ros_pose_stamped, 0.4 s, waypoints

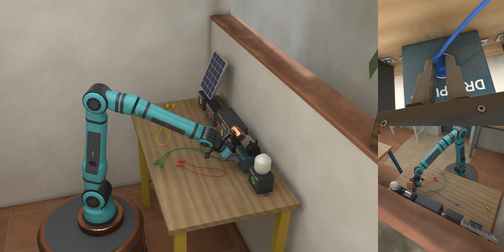R 731 -326 55, 69 -8 -72, 12 99 0, 14. Camera -123 -1748 1248, 33 79 -52, 92 -39 0
pose: {position: {x: 0.7310, y: -0.3260, z: 0.0547}, orientation: {x: 0.057, y: 0.927, z: -0.023, w: 0.371}}
gripper: {position: 0.0135}

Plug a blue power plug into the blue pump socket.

pose: {position: {x: 0.7417, y: -0.3273, z: 0.0547}, orientation: {x: 0.056, y: 0.923, z: -0.024, w: 0.380}}
gripper: {position: 0.0000}
